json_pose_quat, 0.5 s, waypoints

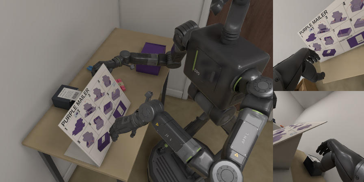R 428 -426 912, 77 27 -58, 56 15 82, 31, tips 15 24 124, 21 69 125, 4 70 125, -13 71 121, -27 72 109. L 460 18 974, 0 0 -100, -82 58 0, 47, tips 15 -16 124, 21 -78 126, 4 -77 125, -12 -79 122, -27 -80 109. Base. Camera 653 507 1769, -32 -62 -71, -90 44 1
{"right": {"position": [0.428, -0.426, 0.912], "rotation": [0.258, 0.528, 0.714, 0.380], "gripper": 0.031, "thumb": [0.015, 0.024, 0.124], "index": [0.021, 0.069, 0.125], "middle": [0.004, 0.070, 0.125], "ring": [-0.013, 0.071, 0.121], "little": [-0.027, 0.072, 0.109]}, "left": {"position": [0.460, 0.018, 0.974], "rotation": [0.002, -0.461, 0.887, 0.001], "gripper": 0.047, "thumb": [0.015, -0.016, 0.124], "index": [0.021, -0.078, 0.126], "middle": [0.004, -0.077, 0.125], "ring": [-0.012, -0.079, 0.122], "little": [-0.027, -0.080, 0.109]}, "base": [0.000, 0.000, 0.000]}

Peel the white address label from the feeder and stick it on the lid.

{"right": {"position": [0.486, -0.424, 0.869], "rotation": [0.316, 0.527, 0.676, 0.407], "thumb": [0.015, 0.023, 0.124], "middle": [0.004, 0.069, 0.125], "little": [-0.027, 0.073, 0.109]}, "left": {"position": [0.461, 0.020, 0.973], "rotation": [0.000, -0.461, 0.888, 0.000], "gripper": 0.046, "thumb": [0.014, -0.016, 0.124], "middle": [0.004, -0.078, 0.125], "ring": [-0.012, -0.078, 0.122]}}
